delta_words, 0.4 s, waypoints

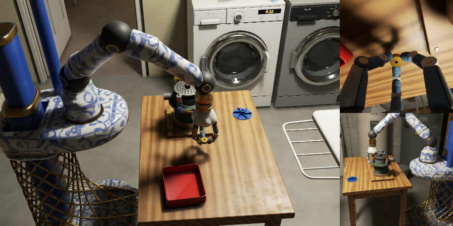R 86 932 1053, 1 100 0, 79 -1 61, 20, tips 0 -17 146, 15 9 146, -16 10 147. Base. Camera 1784, -3 61 79, 100 4 0

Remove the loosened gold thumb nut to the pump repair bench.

R right 1 down 34 near 2 cw 14 close 14t499515493i483491490m521487488 B500500501
